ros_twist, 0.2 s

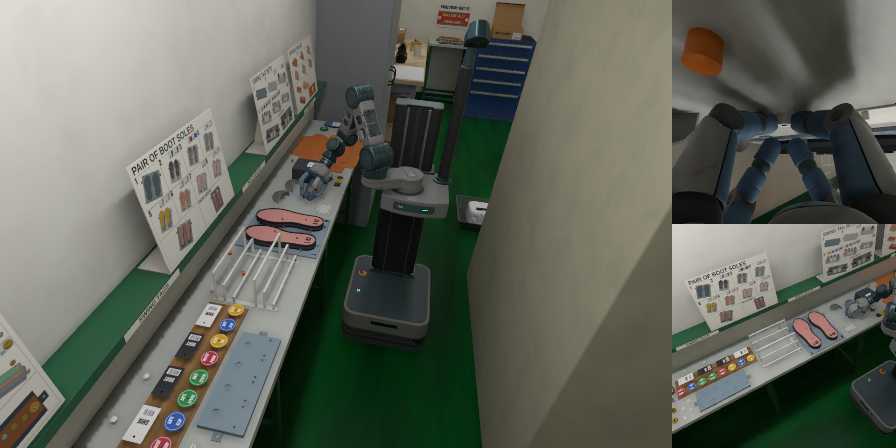R 182 -445 878, 65 -36 -67, 76 38 53, 20, tips 0 -21 157, 22 0 158, 0 19 156, -18 0 156. Base. Camera 1790 -31 1855, -81 -14 -56, -20 98 5

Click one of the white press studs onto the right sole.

twist: {linear: {x: 0.000, y: 0.000, z: 0.000}, angular: {x: 0.00, y: 0.00, z: 0.00}}
gripper: {position: 0.016}
thumb: {thumb_x: 0.000, thumb_y: 0.000, thumb_z: 0.000}
index: {index_x: 0.000, index_y: 0.000, index_z: 0.000}
middle: {middle_x: 0.000, middle_y: 0.000, middle_z: 0.000}
ring: {ring_x: 0.000, ring_y: 0.000, ring_z: 0.000}
cmd_vel: {linear: {x: 0.000, y: 0.000}, angular: {z: 0.00}}
